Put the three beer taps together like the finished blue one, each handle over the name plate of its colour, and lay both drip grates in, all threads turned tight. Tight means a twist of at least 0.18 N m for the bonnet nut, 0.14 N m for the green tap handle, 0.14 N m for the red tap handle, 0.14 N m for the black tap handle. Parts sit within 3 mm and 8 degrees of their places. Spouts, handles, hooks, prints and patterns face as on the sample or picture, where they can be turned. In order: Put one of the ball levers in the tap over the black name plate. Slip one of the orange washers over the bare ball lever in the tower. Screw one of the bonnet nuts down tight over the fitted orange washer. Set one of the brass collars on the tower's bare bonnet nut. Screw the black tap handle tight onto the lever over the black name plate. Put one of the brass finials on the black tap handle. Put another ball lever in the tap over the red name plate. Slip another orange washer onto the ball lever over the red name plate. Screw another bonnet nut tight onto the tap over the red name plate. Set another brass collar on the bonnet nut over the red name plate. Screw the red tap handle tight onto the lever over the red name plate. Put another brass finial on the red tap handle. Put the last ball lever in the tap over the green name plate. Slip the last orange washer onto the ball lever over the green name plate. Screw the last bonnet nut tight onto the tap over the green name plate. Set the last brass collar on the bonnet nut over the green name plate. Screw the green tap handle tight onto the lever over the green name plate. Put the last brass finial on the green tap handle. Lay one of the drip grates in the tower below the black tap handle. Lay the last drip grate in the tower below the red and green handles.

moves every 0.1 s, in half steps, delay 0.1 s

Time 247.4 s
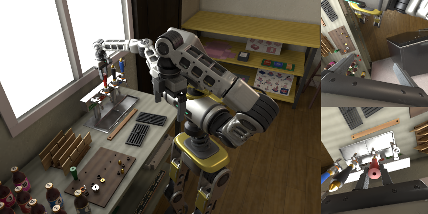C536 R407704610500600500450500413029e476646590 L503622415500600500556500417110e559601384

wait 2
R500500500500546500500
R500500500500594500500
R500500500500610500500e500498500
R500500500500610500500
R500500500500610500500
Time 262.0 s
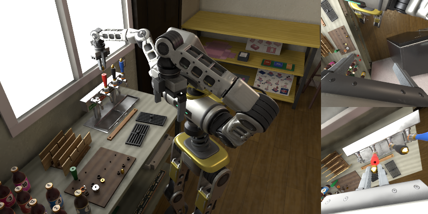C536 R407689610500600499560500580018e475630585 L503622415500600500556500417110e559601384

hold
R500500500
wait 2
R500504500
R501510502
R501512502
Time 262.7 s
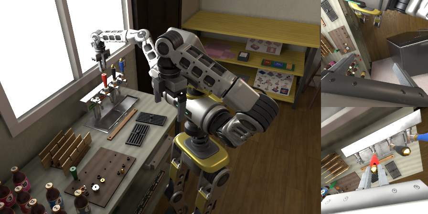C536 R407690610500600500561500580018e475631585 L503622415500600500556500417110e559601384

R500510500
R499508498
R500508500
R500510500
R500510500
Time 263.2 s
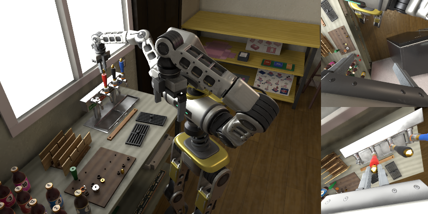C536 R407693610500600500561500580018e475632585 L503622415500600500556500417110e559601384

R500512500
R500516500
R500520500
R500524500
R499526498
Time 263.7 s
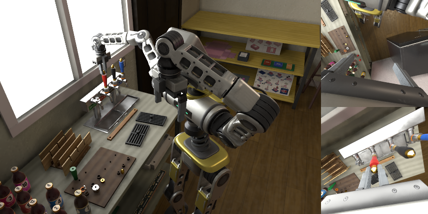C536 R407695610500600500561500579018e475632586 L503622414500600500556500417110e559601384

R497526499
R498522501
R498524501
hold
hold
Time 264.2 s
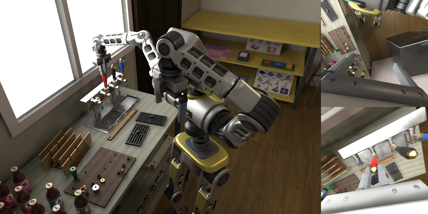C536 R407697610499600500561501579018e474633586 L503622414500600500556500417110e559601383

R499516498
R499510498
R500504500
R500498500
R500494500
R500492500
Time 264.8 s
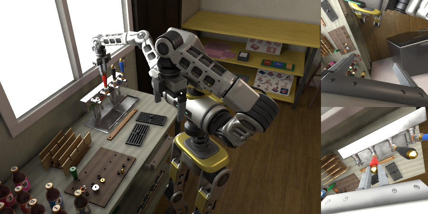C536 R407697610500600500561500580018e474632586 L503622415500600500556500417110e559601384

hold
hold
R502500499
R502504499500500500516
hold
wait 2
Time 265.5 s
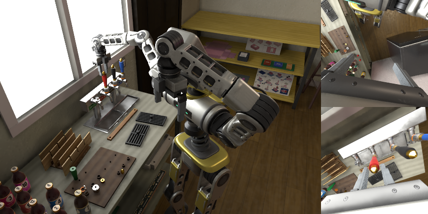C536 R407697610500600500561500580034e474632586 L503622415500600500556500417110e559601384

R500500500
R500490500
R500476500
R500464500
R500460500
